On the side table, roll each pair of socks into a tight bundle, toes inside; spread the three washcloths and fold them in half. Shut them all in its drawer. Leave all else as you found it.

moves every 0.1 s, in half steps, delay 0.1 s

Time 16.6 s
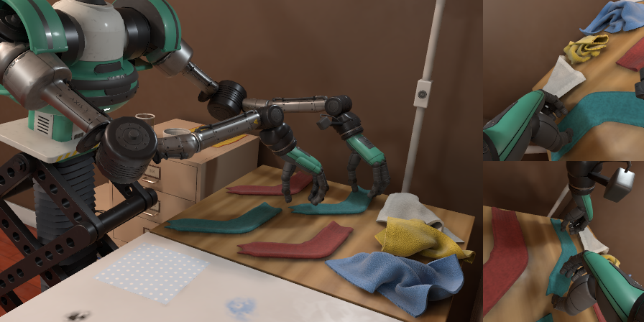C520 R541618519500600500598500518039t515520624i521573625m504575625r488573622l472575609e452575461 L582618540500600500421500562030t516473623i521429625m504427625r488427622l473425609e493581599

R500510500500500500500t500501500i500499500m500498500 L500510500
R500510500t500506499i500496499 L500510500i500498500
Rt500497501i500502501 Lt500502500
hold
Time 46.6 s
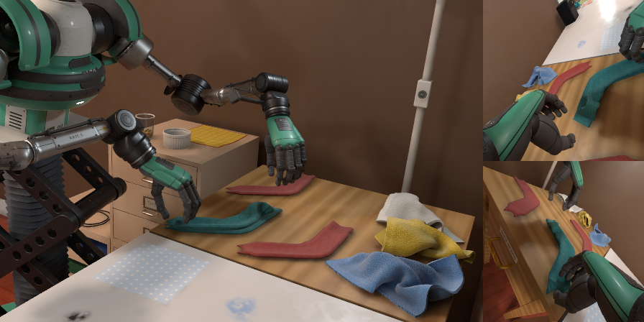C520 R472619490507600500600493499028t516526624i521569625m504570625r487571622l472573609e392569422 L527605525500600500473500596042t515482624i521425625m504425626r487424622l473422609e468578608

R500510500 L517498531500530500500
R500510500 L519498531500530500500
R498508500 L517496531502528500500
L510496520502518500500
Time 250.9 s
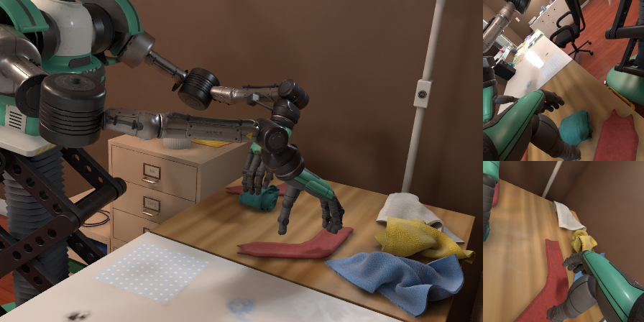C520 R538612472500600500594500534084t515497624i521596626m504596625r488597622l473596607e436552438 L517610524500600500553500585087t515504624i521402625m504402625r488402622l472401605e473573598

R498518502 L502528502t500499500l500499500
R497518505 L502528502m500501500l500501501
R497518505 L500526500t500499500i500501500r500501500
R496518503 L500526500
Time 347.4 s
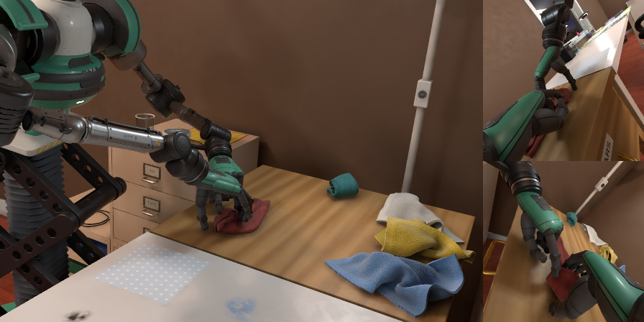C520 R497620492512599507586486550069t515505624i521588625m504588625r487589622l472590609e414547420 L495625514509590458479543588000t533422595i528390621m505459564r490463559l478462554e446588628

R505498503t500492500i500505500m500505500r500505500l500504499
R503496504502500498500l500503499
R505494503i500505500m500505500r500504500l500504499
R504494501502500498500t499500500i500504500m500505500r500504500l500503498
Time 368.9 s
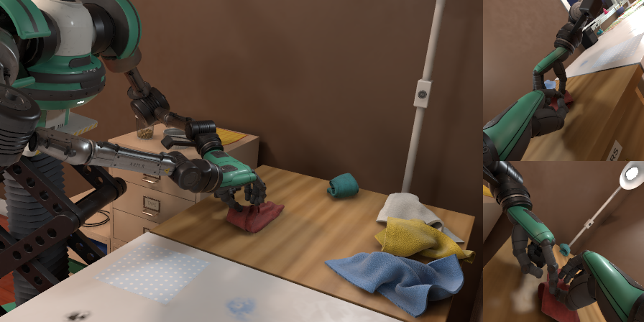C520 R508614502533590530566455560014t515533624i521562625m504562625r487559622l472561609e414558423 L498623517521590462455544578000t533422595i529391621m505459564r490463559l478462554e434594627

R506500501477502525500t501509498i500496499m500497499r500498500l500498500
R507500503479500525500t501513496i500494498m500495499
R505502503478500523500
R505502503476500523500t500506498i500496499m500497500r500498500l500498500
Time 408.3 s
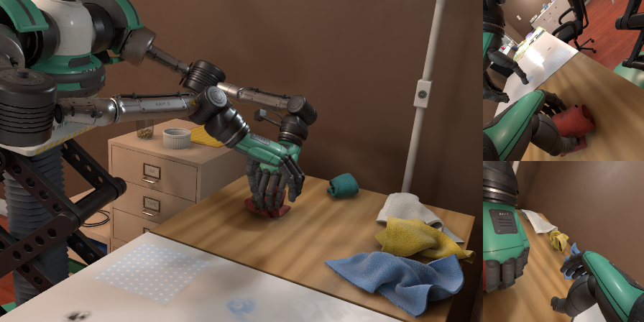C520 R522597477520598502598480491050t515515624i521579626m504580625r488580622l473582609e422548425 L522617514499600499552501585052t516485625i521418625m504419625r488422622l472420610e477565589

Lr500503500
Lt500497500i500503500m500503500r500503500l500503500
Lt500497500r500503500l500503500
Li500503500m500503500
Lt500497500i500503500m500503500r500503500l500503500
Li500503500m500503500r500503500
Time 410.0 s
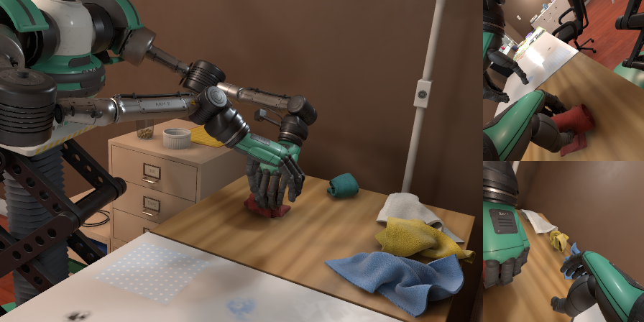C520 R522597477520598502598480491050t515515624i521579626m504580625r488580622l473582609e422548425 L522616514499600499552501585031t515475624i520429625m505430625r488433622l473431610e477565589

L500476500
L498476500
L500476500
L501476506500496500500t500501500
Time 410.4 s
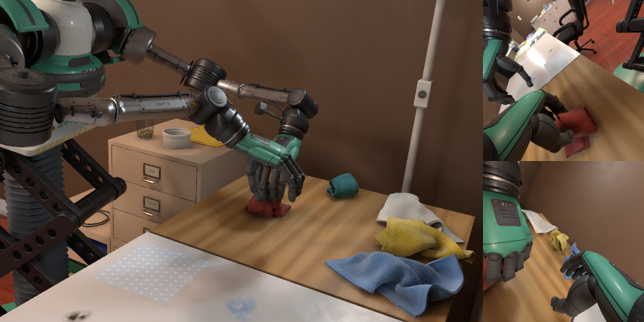C520 R522597477520598502598480491050t515515624i521579626m504580625r488580622l473582609e422548425 L522611515499600499552501585030t515475624i520429625m505431625r488435622l472433610e478564590

L503480526500484500500
L504484548500472500500
L506484556500466500500t500503501m499497500r500493500l500493500
L505482554500464500500
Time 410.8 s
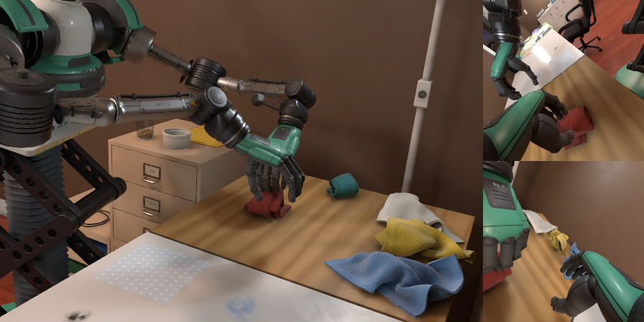C520 R522597477520598502598480491050t515515624i521579626m504580625r488580622l473582609e422548425 L522607521500600499540501592031t515475624i520429625m504431625r488435622l472433610e477566602

L505482552500466500500m500498500
L505484552500466500500
L505484554500466500500
L506484556502466502500e481490563
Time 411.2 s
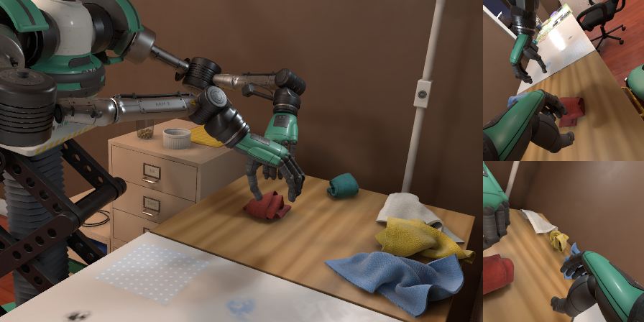C520 R522597477520598502598480491050t515515624i521579626m504580625r488580622l473582609e422548425 L524604531500600499518501598035t515478625i520429625m504428625r488428622l472426610e473566613

L505482554500466502500
L505486554500466500500
L505492554500468500500
L505498554500472500500
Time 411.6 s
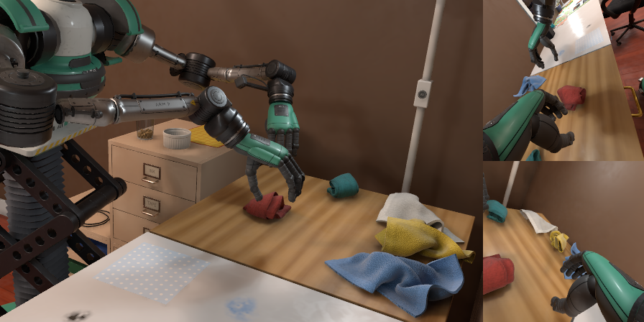C520 R522597477520598502598480491050t515515624i521579626m504580625r488580622l473582609e422548425 L525600545500600500489500599035t515478625i520429625m504428625r488428622l472426610e467564629

L505502554500472500500
L506502556500472500500
L506502556500472500500
L503502554500472502500
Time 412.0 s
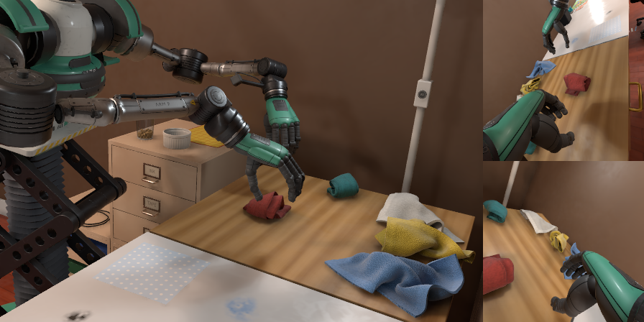C520 R522597477520598502598480491050t515515624i521579626m504580625r488580622l473582609e422548425 L526600555500600500471500596035t515478625i520429625m504428625r488428622l472426610e462562637

L503502554500472502500
L506502556502472500500
L506500556502472500500
L503500554500472500500
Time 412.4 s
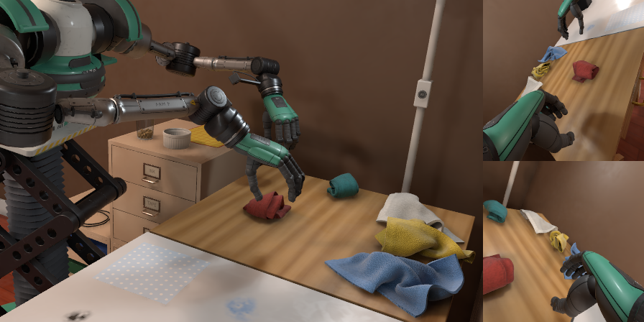C520 R522597477520598502598480491050t515515624i521579626m504580625r488580622l473582609e422548425 L527601568500600500449500586035t515478625i520429625m504428625r488428622l472426610e454558647

L503502554500470500500
L504502548500474500500
L502500528500486500500
hold
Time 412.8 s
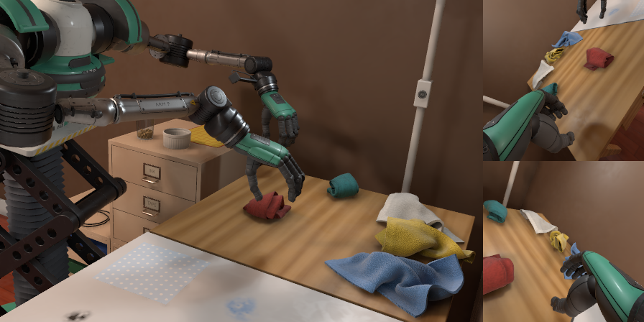C520 R522597477520598502598480491050t515515624i521579626m504580625r488580622l473582609e422548425 L528601578500600500434500575035t515478625i520429625m504428625r488428622l472426610e450554652

L500500500
hold
hold
Li501499500
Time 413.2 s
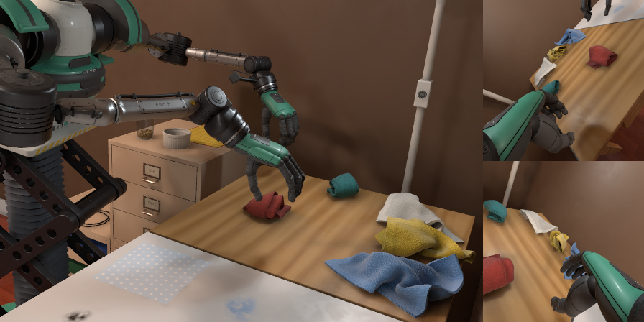C520 R522597477520598501598480491050t515515624i521579626m504580625r488580622l473582609e422548425 L528601579500600500433500574035t515478625i521429625m504428625r488428622l472426610e449553652

Lt508496500i501493500m500498501
Lt534481495i502477500m499483503r499492501l500498499
Lt550460482i504448488m499461502r498474501l497489499
Lt543444465i505441475m500433484r496445489l492473492
Lt512439456m501444479r496444481l489460482
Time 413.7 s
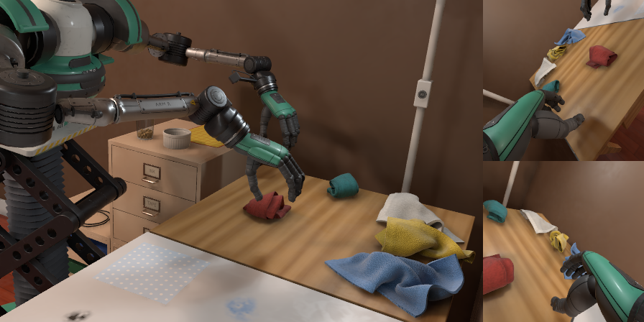C520 R522597477520598502598480491050t515515624i521579626m504580625r488580622l473582609e422548425 L528601579500600500433500574043t559452616i524389621m503399629r486410623l471419609e449553652

Lt490455466i502481485m501467481r498462481l492468482
Lt491479483i501494494
Lt495495497i501500500m500501501r500497497
Lt496505507i501509508m500532517r500515510l500503502
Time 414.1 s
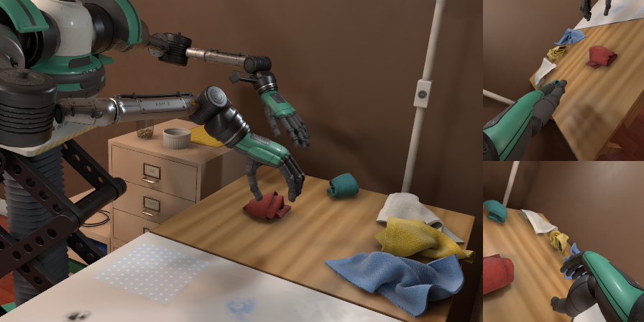C520 R522597477520598502598480491050t515515624i521579626m504580625r488580622l473582609e422548425 L528601579500600500433500574028t561400576i527360601m504354609r483361604l461382590e449553652

Lt489511514i502519515m501586507r503565515l503528514
Lt481517516i502522516m501600463r506597482l512569503
Lt479515511i502516510m501567439r506579449l516575469
Lt484511505i501509505r503535446l510549453
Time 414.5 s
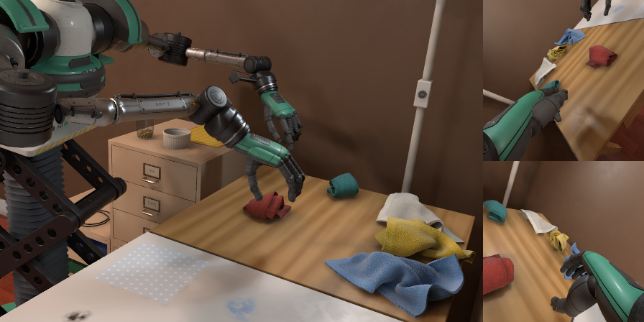C520 R522597477520598502598480491050t515515624i521579626m504580625r488580622l473582609e422548425 L528601579500600500433500574000t545413592i529380617m505454598r488448606l471434602e449553652

Lt492504500i499508504l506512463
Lt497502499m500499495l503499485
Rt500498500i500501500m500501500r500501500l500501500 Lt499502500r500499494
R502502510498492502500i500502500r500502500l500502500 L496504491498502498500i500501500
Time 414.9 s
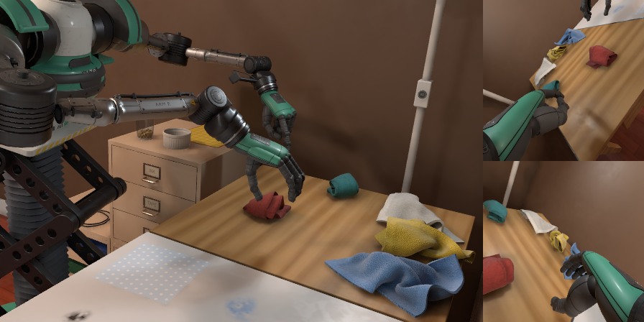C520 R522597477520598502598480491050t515514624i521580626m504580625r488580622l473582609e422548425 L528601579500600500433500574000t533420593i528390622m506460564r490463562l478463555e449553652

R503504524495480507500i500501500r500501500l500501500e513488505 L489512478493504495500r500500498l500499499
R503504532493472508500t500497500i500502500m500502500r500503500l500502500 L488516470490504492500r500500499
R503504534495470507500t500499500i500501500m500501500r500501500l500501500 L487518468490504492500
R503506532496472509500t500496500i500503500m500504500r500503500l500503500 L485518468490506492500e496502501
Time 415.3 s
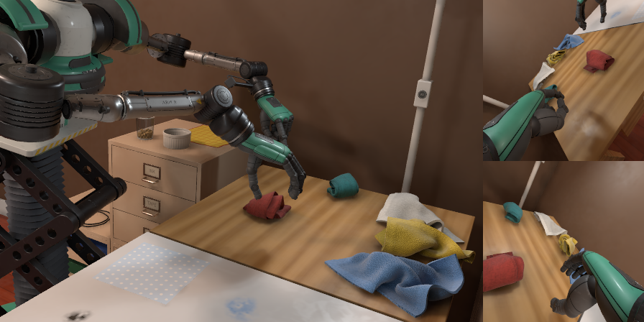C520 R522599483515599501598485510055t515512624i521582626m504582625r487583622l473584609e425547426 L526604573504600494435507576000t533421594i529390621m506459564r490463559l478462554e448554652

R505506532496472509500t500499500i500501500m500501500r500501500l500501500 L485516468491506494500
R505504532495472507500t500496500i500504500m500504500r500504500l500504500 L485516468489506494500
R503506534495470507500t500499500i500501500m500501500r500501500l500501500 L485518468488506492500
R503506534494470509500t500496500i500504500m500504500r500504500l500503500 L487516468490506492500
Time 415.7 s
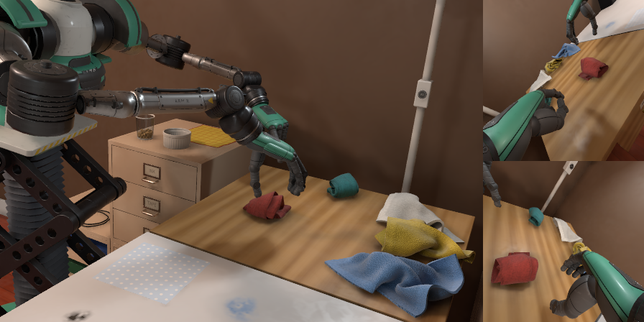C520 R523600490509600500596491528060t515509624i521584626m504584625r487585622l472588609e429545429 L523608567508599487439515578000t533422594i529390621m506459564r490463559l478462554e447555652

R503506532494472509500t500499500i500501500m500501500r500501500l500501500 L487516468490506492500
R503506532495472507500t500495500i500505500m500504500r500504499l500503499 L485518468490506492500
R503506532495472507500t500499500i500501500m500501500r500501499l500501500 L485518468491504494500
R505504534496472509500t500495500i500505500m500505500r500505500l500503499 L487518468489504494500
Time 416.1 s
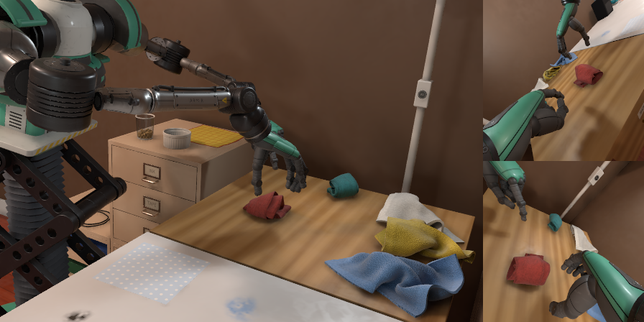C520 R523602498502600497586499551067t515506624i521588626m504588625r487588621l473589609e436545435 L520612559514597479444525579000t533422594i529390621m506459564r490463559l478462554e447559651

R505504534496470509500t500499500i500501500m500502500r500502500l500503499 L487518468488506492500
R503506534495470507500t500495500i500504500m500505500r500504500l500504498 L488518470490506492500
R503506534493472508500t500498500i500501500m500501500r500501500l500502499e527496533 L485516468491506494500
R503506534494472509500t500495500i500504500m500504500r500504500l500504498 L485516468491506494500
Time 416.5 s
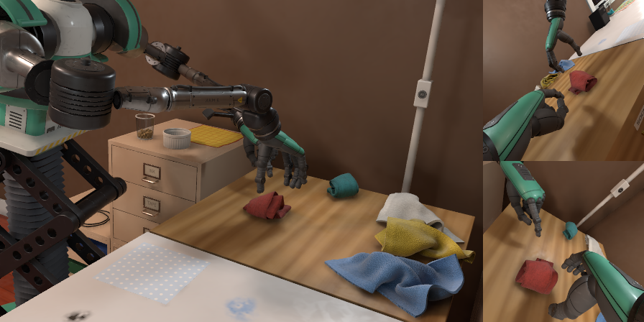C520 R524603505497600493573507568075t515502625i521591626m504592625r487592622l473591608e442545442 L518616552518594471449534579000t533422594i529390621m506459564r490463559l478462554e446564649

R503506534496472509500t500498500i500502500m500502500r500502500l499504499 L485518468490504492500
R503506534495470507500t501496500i500504500m500504500r500504500l499506498 L487518468490504492500
R503506532493472508500t501498500m500502500r500502500 L487516468490506492500
R503510522491480508500t500497500i500504500m500504500r500504500l500504498 L493518475493504495500
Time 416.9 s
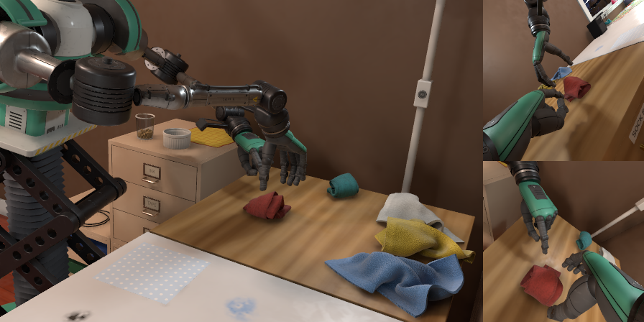C520 R525604511493599489558513581082t515498625i521595626m504595625r487595622l472596607e446546449 L516619546521591465453541578000t533422594i529390621m506459564r490463559l478462554e446567648

R502514508489492508500i500502500m500502500r500502500l500502499 L501520484
R500518500488498509500t500497500i500503500m500503500r500503500l500503498 L506520489
R500518498485500507500i500501500 L508518488
R500518498485500507500t500497500i500502500m500503500r500503500l499504498 L506518489
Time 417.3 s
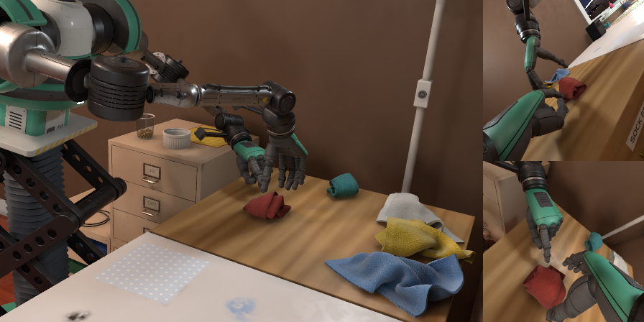C520 R525608513487597479551525582089t515495624i521599626m504599625r487599622l473596606e451546458 L516624541522590462454543578000t533422594i529390621m506459564r490463559l478462554e447572644

R500516500487502507500t500499500l499504498 L506518491
R500518500487500507500t500498500i500503500m500503500r500503500l499505498 L508518490
R500518498486500509500 L508518490
R500512500489500506500 L504512491
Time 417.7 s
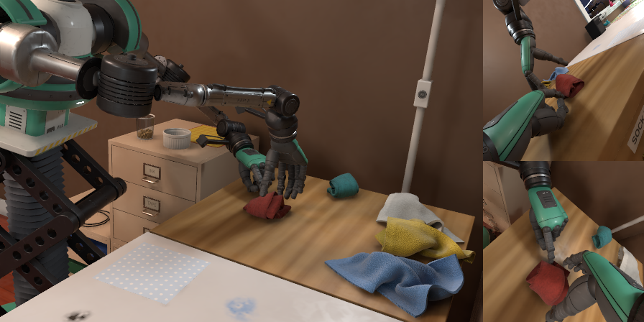C520 R524612512481593470549536579095t515492624i521602625m504602625r487602622l472600605e453546465 L518628539522590462454544578000t533422594i529390621m506459564r490463559l478462554e448575641

hold
L500500500
hold
hold
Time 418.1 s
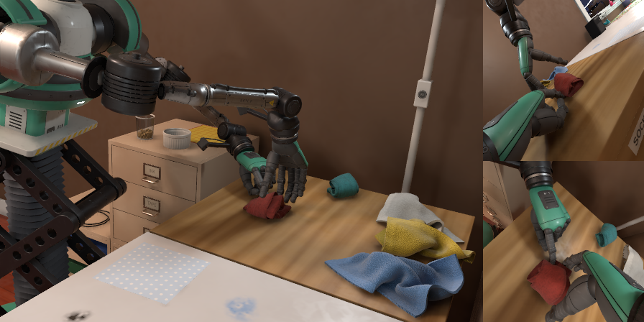C520 R524613512480593468549538578095t515492624i521602625m504602625r487602622l472601604e453546466 L518629539522590462454543578000t533422594i529390621m506459564r490463559l478462554e448575640

R500500498l500501499
R495500497502500500500i500499500l501500500
R491500496504500497500r500499500
R489498494505500497500t500501500m500499500l500499501
R488498492505500497500m501500500l499500500
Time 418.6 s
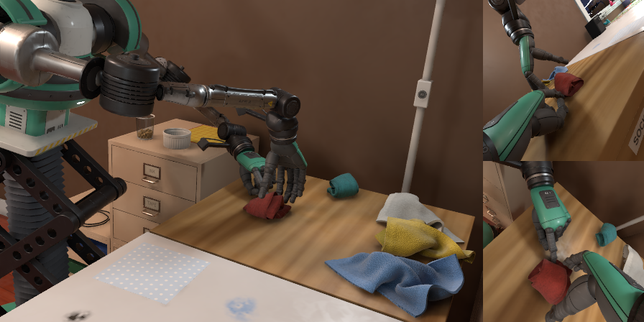C520 R524613512481593469549537579095t515492624i521601626m504602625r487602622l472602604e453546464 L518629539522590462454543578000t533422594i529390621m506459564r490463559l478462554e448575640

R490502492505500497500t500505501i499497501m500498500l500499500
R492504491t500501500i500499500m500499500r500499500l500499500e494496483
R494504491504500499500m500499500
R492502491i500500499m500499500r500499500l500503499
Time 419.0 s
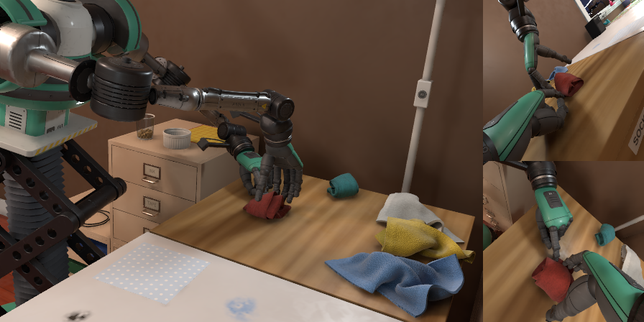C520 R521613510483595472550533580090t515495625i521599626m504601625r487601622l472600604e450546458 L518629539522590463454543578000t533422594i529390621m506459564r490463559l478462554e448575640

R492504491504500499500l500498501
R492504491504500497500r500498500l500500501
R492506491504500497500m500499500r500499500l500498501
R492504489i500499500r500498500l500503499
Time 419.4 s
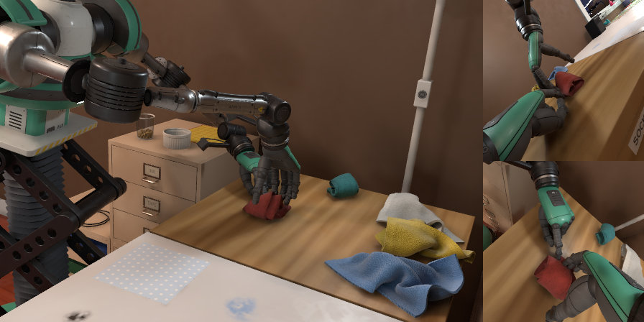C520 R520614508484595475551530581090t515494624i521599625m504600625r487600622l472599605e449547455 L518629539522590462454543578000t533422594i529390621m506459564r490463559l478462554e448575640

R494504489504500497500t500501500m500499500r500499500l500498501
R494504491505500497500t500502500i500499500m500498500l500502499
R494506491505500497500t500505501i500497501r500494500l500497502
R494506491505500497500t500501500i500499500r500499500l500502499
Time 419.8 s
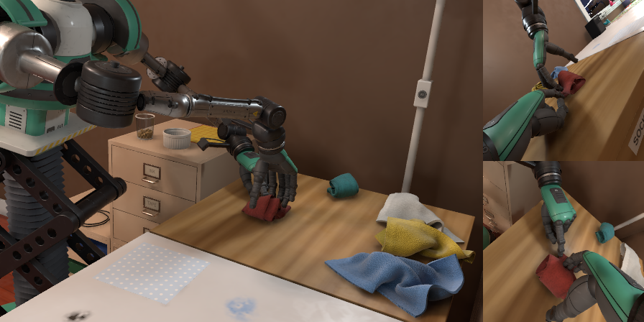C520 R519615506486596477551527582088t515495624i521598625m504599625r487599622l472600605e447548451 L518629539522590462454543578000t533422594i529390621m506459564r490463559l478462554e448575640

R492506489505500497500l500497501
R492506491505500497500
R497502495l500498501
R500500498
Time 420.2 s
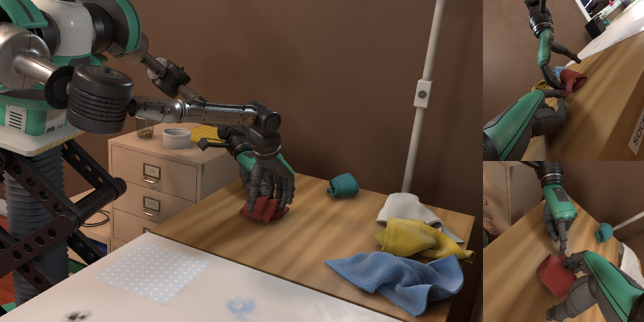C520 R517617504489598481552522583086t515496625i521598625m504598625r487597622l472598605e444549447 L518629539522590462454543578000t533422594i529390621m506459564r490463559l478462554e448575640

hold
hold
Ri500499501
hold
hold
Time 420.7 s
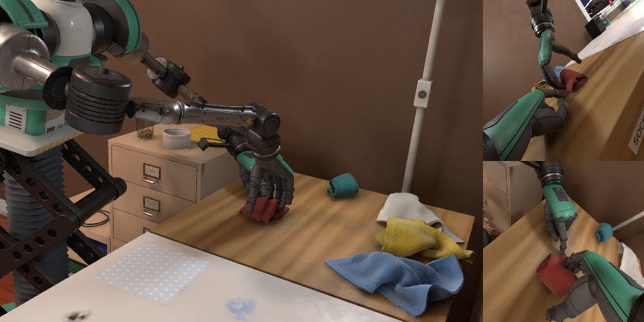C520 R518617504489598481552522583086t515496625i521598625m504598625r487597622l472598606e444549447 L518629539522590462454543578000t533422594i529390621m506459564r490463559l478462554e448575640

R500502500
hold
hold
hold
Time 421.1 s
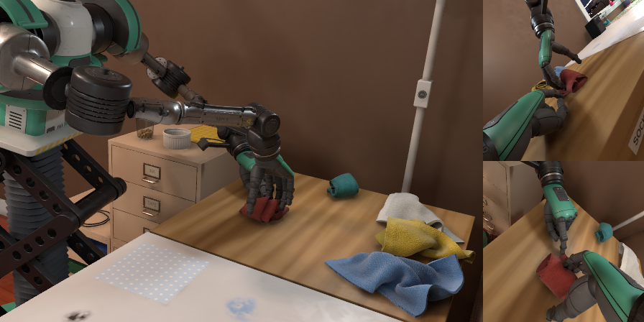C520 R518617504489598482552522583086t515496625i521597626m504598625r487597622l472598606e444550447 L518629539522590462454543578000t533422594i529390621m506459564r490463559l478462554e448575640

Ri500500499
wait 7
Ri500499501
hold
hold
hold
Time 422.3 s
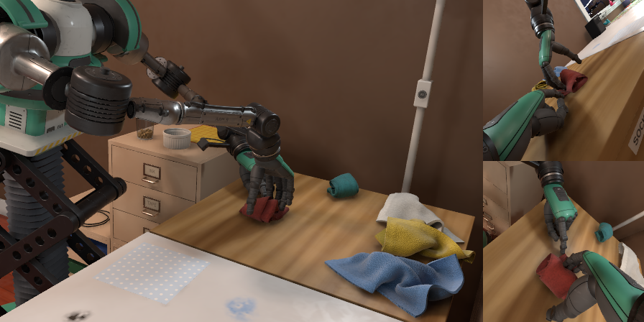C520 R518617504489598481552522583086t515496625i521597626m504598625r487597622l472598606e444550447 L518629539522590462454543578000t533422594i529390621m506459564r490463559l478462554e448575640

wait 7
Ri500500499
hold
hold
hold
hold
hold
Ri500500501
hold
hold
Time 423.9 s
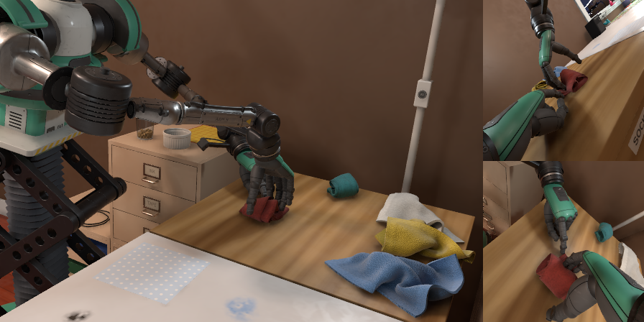C520 R518617504489598481552522583086t515496625i521597625m504598625r487597622l472598606e444550447 L518629539522590462454543578000t533422594i529390621m506459564r490463559l478462554e448575640

hold
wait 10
R499498496504500499500t500502500m500499500r500497500 L503488495
R499496494505500497500t500506501i500497500m500498500r500495500l500496502 L504480489
Rt500502500i500499500m500499500r500498500l500499500 L505486483
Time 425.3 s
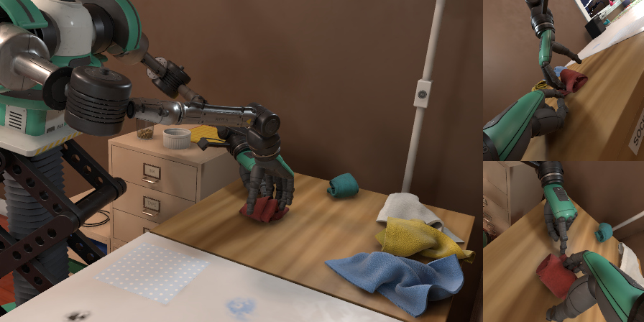C520 R518617504489598482552521583086t515497625i521597626m504597625r487597622l472598606e444550447 L518628539522590462454543578000t533422594i529390621m506459564r490463559l478462554e448575640

Rt500498500r500503500 L502498481
R500500498l500502499 L501506487
Ri500501500r500502500 L501508494
L500510500
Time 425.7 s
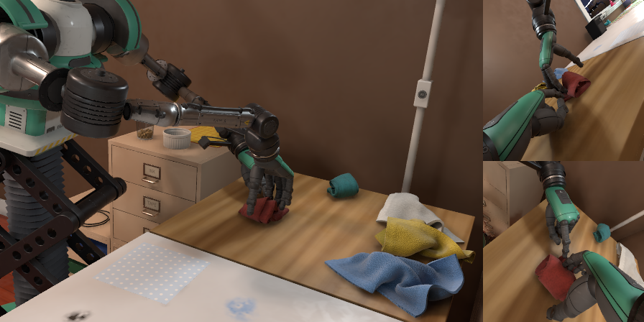C520 R518617504490598484552519583084t515497625i521596626m504596625r487597622l473594607e443550445 L519627535522590462454543578000t533422594i529390621m506459564r490463559l478462554e449577638

Rt500501500i500500499l500502499 L500510500
R498500498t500503500i500498500m500499500r500494500l500497501
R495500497t500501500i500499500r500499500l500501500 L498502500
R495500495t500502500i500498500m500498500r500496500l500499501
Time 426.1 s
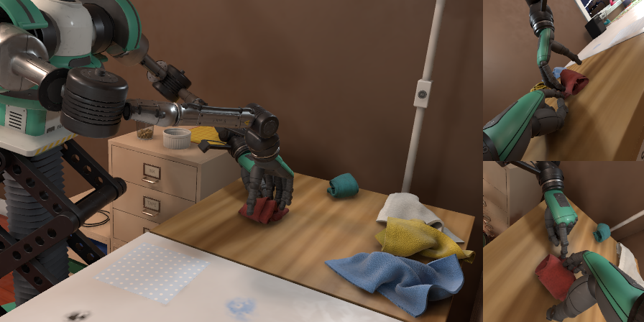C520 R517617503490598484552519583082t515498625i521596625m504596625r487594622l473593608e443550445 L519629535522590462454544578000t533422594i529390621m506459564r490463559l478462554e449578637

R495500495498500502500t500500499i500499500m500499500r500502500l499504498
R495500495t500503500i500498500m500499500r500496500l500498501 L500500500
R495500495t500500499i500499500r500501500l500502499
R495500495498500500500t500499500l500501500
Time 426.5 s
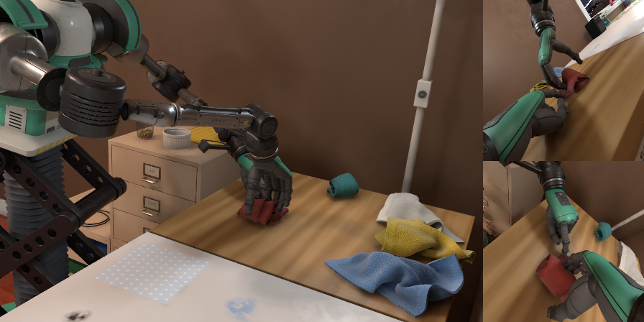C520 R516617502489598483552520583080t515500624i521595625m504595625r487594622l472594607e442550445 L519629535522590462454543578000t533422594i529390621m506459564r490463559l478462554e449578637

R495500495t500499500l500502499
R497498496
Ri500501500
hold
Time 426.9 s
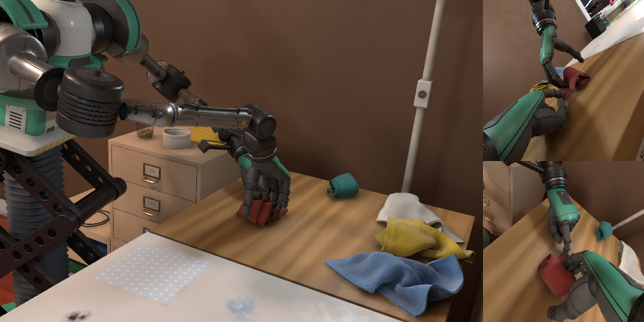C520 R515617501489598482552521583080t515499624i521594625m504594625r487594622l473594607e442550444 L519629535522590462454543578000t533422594i529390621m506459564r490463559l478462554e449578637

hold
hold
R500500502500506500500t500502500i500498500r500496500l500499501
R501500506498510500500t500507501i500496501m500498500r500494500l500497501
R501500506498512502500t500501500i500499500m500499500r500497500l500499501
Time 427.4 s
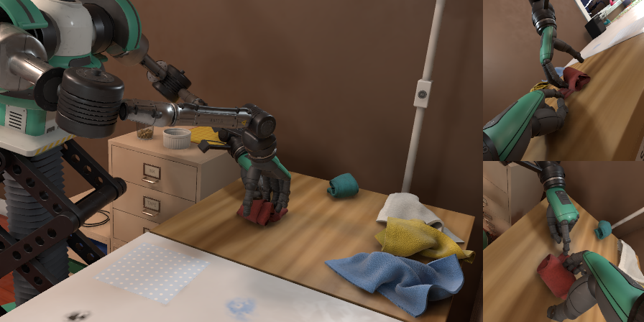C520 R516617502488598482555521581077t515501625i521593625m504594625r487591622l473592608e442549444 L519629535522590462454543578000t533422594i529390621m506459564r490463559l478462554e449578637

R502498508498512502500t500505500i500497500m500498500r500497500l500498501
R503498505498514500500t500500499i500499500m500498500r500499500l500499500
R501500506498514500500t500504500i500495500m500495500r500498500l500498501
R501500506498512500500m500495500
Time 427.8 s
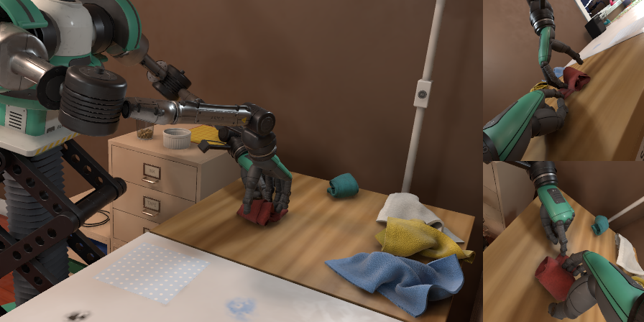C520 R516617503485597483563523575071t515505624i521590626m504591625r487589622l473589609e443549445 L519629535522590462454543578000t533422594i529390621m506459564r490463559l478462554e449578637

R502500508498512500500t500505500i500498500m500499500r500497500l499499500
R504498507500508500500t500501500i500499500m500498500r500499500l499500500
R505498505504502497500t500503500i500498500r500495500l500496500e502494500
R505496503505500495500t500507500i500495500m500496500l500496500
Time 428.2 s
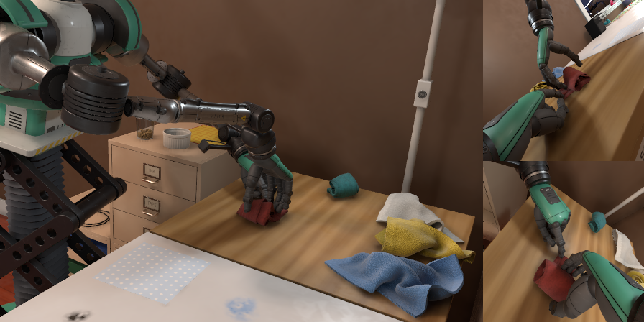C520 R517617505485597484567522571065t515508624i521587625m504588625r487586622l472587609e443548445 L519629535522590462454543578000t533422594i529390621m506459564r490463559l478462554e449578637

R503496504505500495500t500501500i500500499m499500500r500499500l500499500
R503498505505500495500t500498500i500499500m500499500r500502500l500503500
R504498507505500495500m500499500
R506496507t500498500
